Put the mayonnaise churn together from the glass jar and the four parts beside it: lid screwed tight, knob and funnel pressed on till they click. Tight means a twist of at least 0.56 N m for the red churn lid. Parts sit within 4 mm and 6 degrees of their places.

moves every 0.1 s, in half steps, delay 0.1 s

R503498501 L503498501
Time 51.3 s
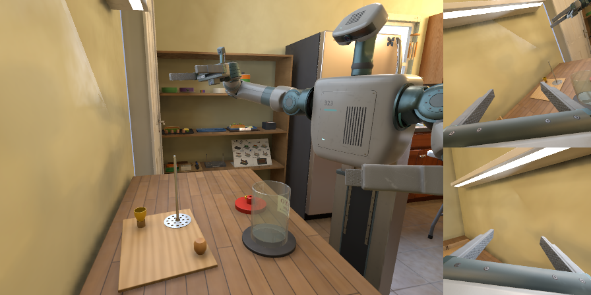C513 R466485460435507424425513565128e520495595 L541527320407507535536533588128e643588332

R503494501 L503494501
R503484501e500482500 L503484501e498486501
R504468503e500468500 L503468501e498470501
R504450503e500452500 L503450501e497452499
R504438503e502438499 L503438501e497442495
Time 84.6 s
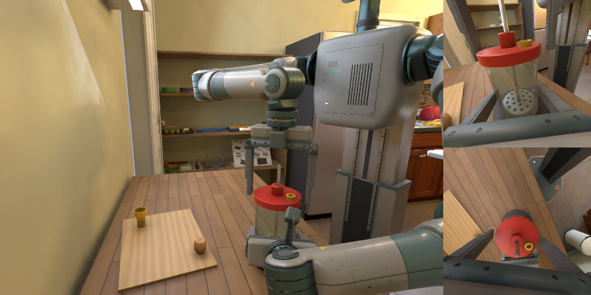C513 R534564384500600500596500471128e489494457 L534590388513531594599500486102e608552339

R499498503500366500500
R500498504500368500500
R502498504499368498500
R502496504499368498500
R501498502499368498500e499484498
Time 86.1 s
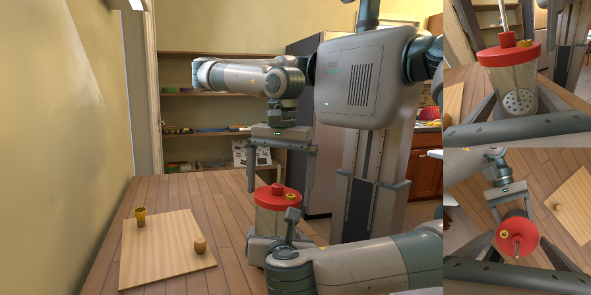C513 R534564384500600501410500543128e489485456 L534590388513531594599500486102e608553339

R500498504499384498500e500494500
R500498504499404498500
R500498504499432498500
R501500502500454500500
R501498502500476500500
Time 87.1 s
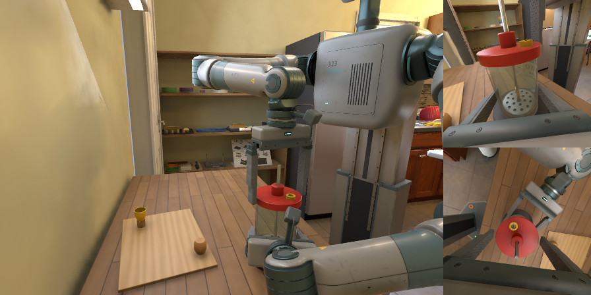C513 R534564384500600501407500464125e489484455 L534590388513531594599500486102e608552339

hold
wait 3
R502500504500516500500
R504502503500534500500
R504502503500562500500
R504502503500584500500e500504500
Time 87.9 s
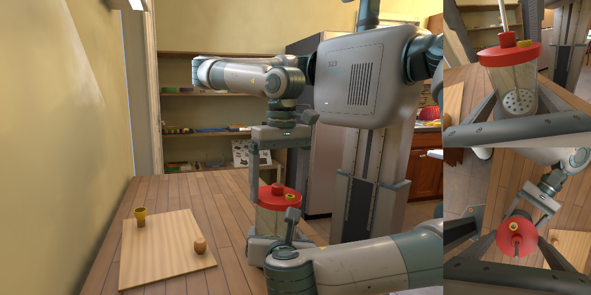C513 R534564384500600501403500474113e489484455 L534590388513531594599500486102e608552339

R504502503500608500500
R504502503500624500500
R504502503501634502500
R504502503501636502500
R504502503501638502500
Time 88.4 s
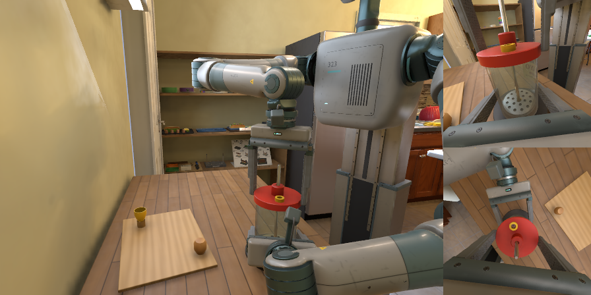C513 R533564384501600500416500555113e489486456 L534590388513531594599500486102e608552339

R504502503501638502500e502512499
R505502502501638502500
R505502502501638502500
R505500502503638501500
R505500502503638501500e503512496
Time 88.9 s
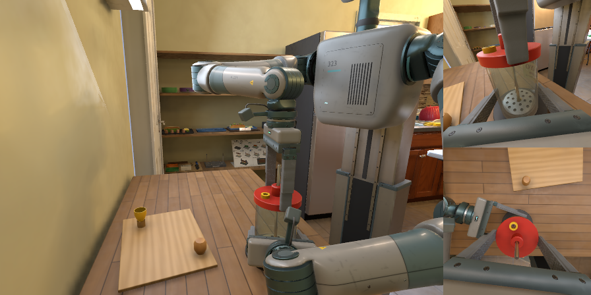C513 R533564384500600500503500600113e489488456 L534590388513531594599500486102e608552339

R504500500502638499500
R504500500502638499500
R504500500502638499500
R504500500502634499500
R504500500502622499500
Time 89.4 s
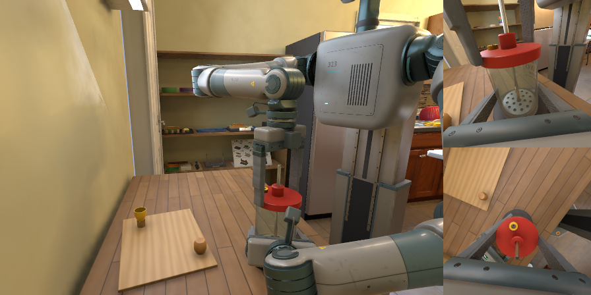C513 R533564385500600500581500559113e489491457 L534590388513531594599500486102e608552339

R504500498502604499500e502508499
R504498498500580500500
R502498499499562498500
R502498499499544498500
R502498499499534498500
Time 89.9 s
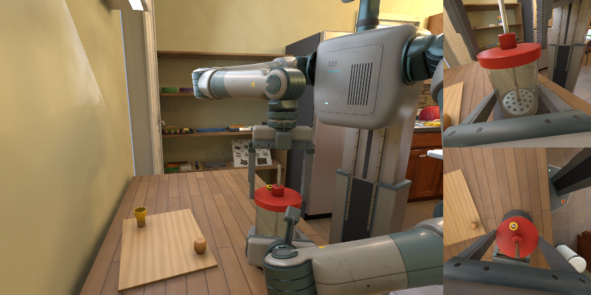C513 R534564385500600501599500488113e489493456 L534590388514532594599500485102e608552339

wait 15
R501498502500500500500
hold
hold
hold
hold
hold
hold
hold
R501498502500500500515
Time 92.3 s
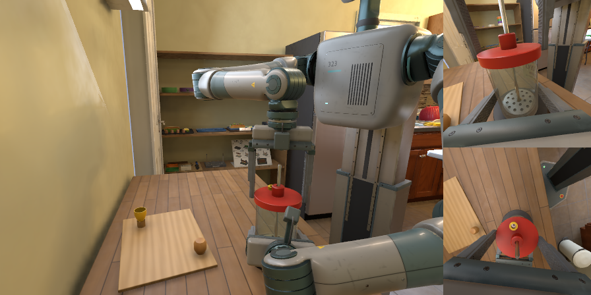C513 R534564385500600501598500480113e489493456 L534590388514532594599500485102e607552339

R501498502500504500500
R500498500499508498500
R501498502
hold
hold
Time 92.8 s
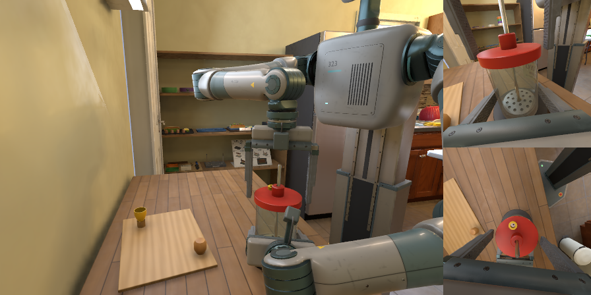C513 R534564384501600500597500477128e489494456 L534590388514532594599500485102e607552339

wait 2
R499492503500496500500
R500468504503484501500
R498436505504468500500
R497398508509444500500
R494374510513424500500
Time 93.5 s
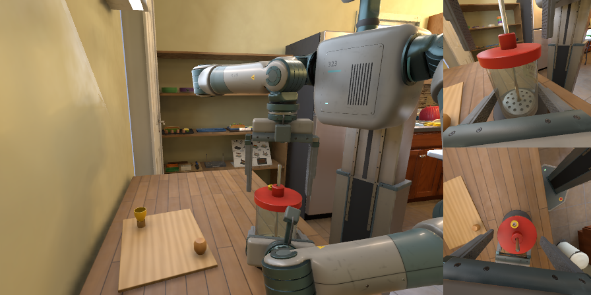C513 R534558384500600502599500488128e489491456 L534590388514532594599500485102e607552339

R486366513517410503500
R477370518518404505500e514384482
R465384524519402507500e512376497
R448402530517402507500e509372514
R429446537514402511500e498416528
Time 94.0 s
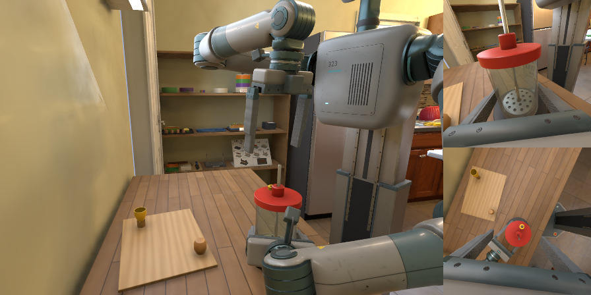C513 R530533387493599511589501547128e491469452 L534590388514531594599500485102e607552339

R415494539512402512500e482464544
R414540537510402515500
R419566530508402516500
R430580521504402518500
R438588514502402519460
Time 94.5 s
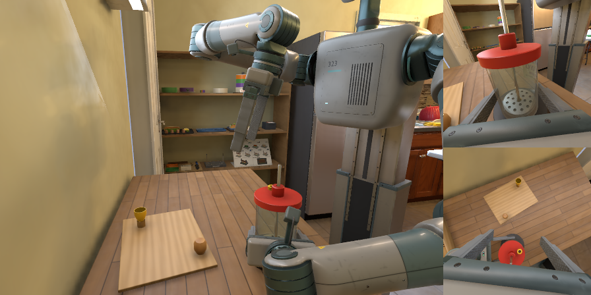C513 R512534394474596507527500596128e488460461 L534590388514531594599500485102e608552339

R442592508500402518460
R446598504497402517463e470550566
R449604500494402516500
R452610497490402516500
R453620490489402514500
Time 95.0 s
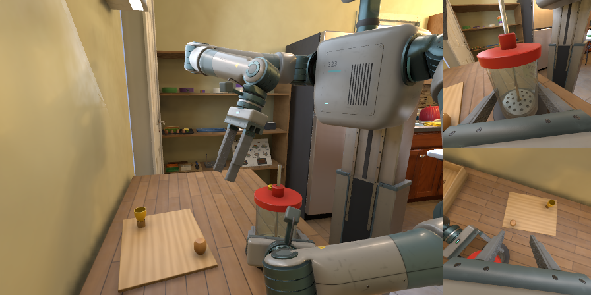C513 R500553394464592486462500593070e481471474 L534590388514531594599500485102e608552339

R455622484486408513500
R462614481489426510500
R471594481490448507500
R481566483495472503500
R487544486496488502500
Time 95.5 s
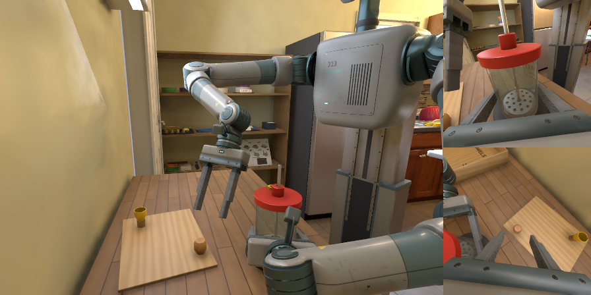C513 R491580390475587458414500551070e477486489 L534590388514531594599500485102e608552339

R491526491
R496516495
hold
R500500500
hold
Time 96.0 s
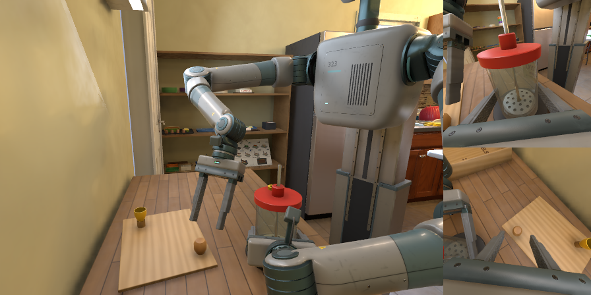C513 R489585388475587457413500549070e477490489 L534590388514531594599500486102e608552339

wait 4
R496520491
R488542479
R484558472499500498500
R482556473
R486544480
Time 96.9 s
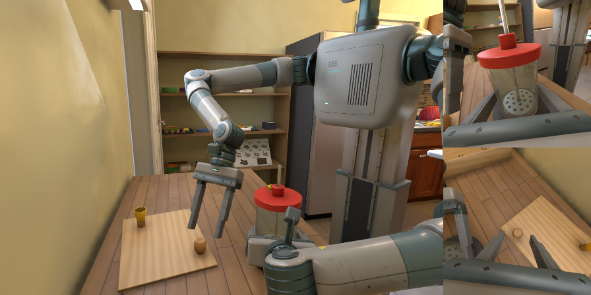C513 R488591385476587457413500549070e478494486 L534590388514531594599500486102e608552339

R491532486
R494520492
R497512495
R499506498
hold
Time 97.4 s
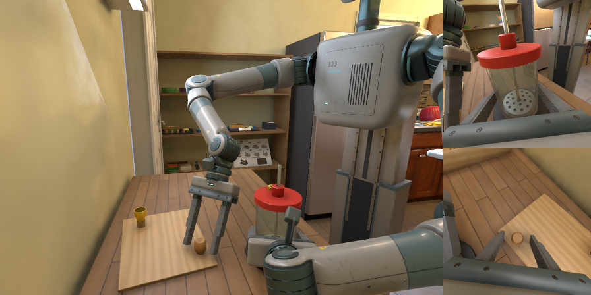C513 R485598382476587457413501549070e480499483 L534590388514531594599500486102e608552339

hold
R501498502500500500460
R501498502500500500460
R501498502500500500464
hold
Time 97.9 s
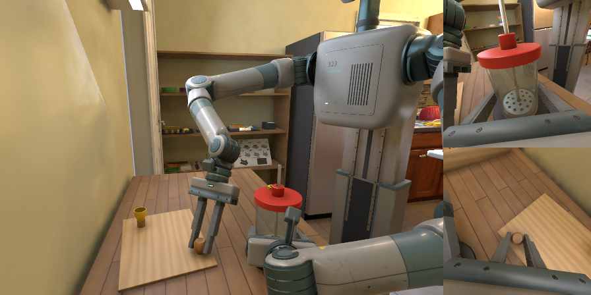C513 R485598381476587457413501549032e480500483 L534590388514531594599500486102e608552339

hold
hold
R502470504
R504440503
R512398503
R527374505500498500500
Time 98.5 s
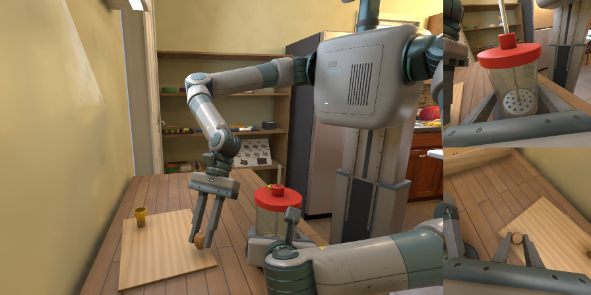C513 R486593381476587456413501549031e479497483 L534590388514531594599500486102e608552339

R545358505
R561356506e497398493 Le493500503
R578362505502498499500e502402486
R589366504502496499500
R603376506
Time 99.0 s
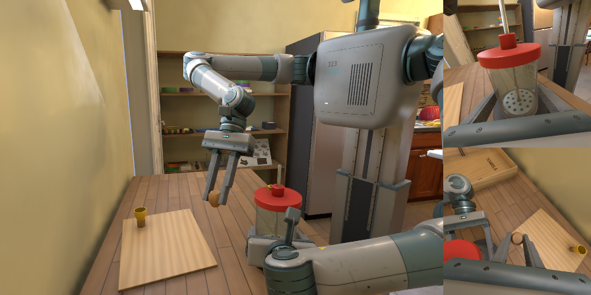C513 R497563382476587456412500548031e478477484 L534590388514531594599500486102e608552339

R610384507
R619396507500498500500
R621408506
R612430506
R594454506502498499500
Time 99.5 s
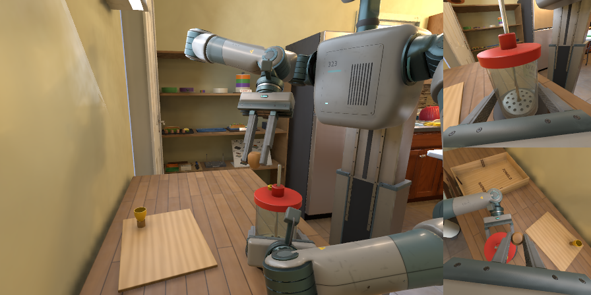C513 R518542383477587455411500546031e482460476 L534590388514531594599500486102e608552339

R567482505
R543500506
R522510505500500500500
R511510504
R504508505
